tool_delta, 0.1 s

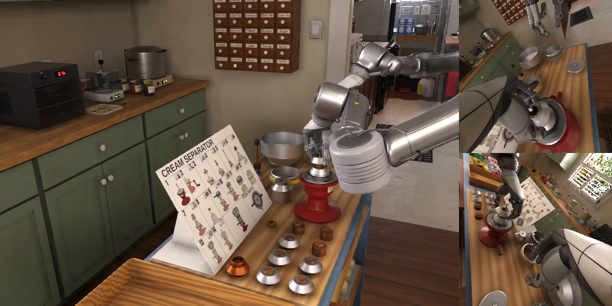R 386 412 1412, 0 100 0, -97 0 -26, 30, tips 15 28 134, 26 74 135, 7 74 136, -11 43 71. L 267 478 1189, 8 99 -8, 25 -9 -96, 52, tips 13 -17 134, 26 -85 135, 7 -85 135, -11 -46 61. Base. Camera 679, -1 35 93, 100 2 0

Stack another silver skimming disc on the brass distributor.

R499500500500500500501t500500500i500500500m500501499r500500499 L500500500500500500485t501477496i499512499m500511498r500501500 B500500500
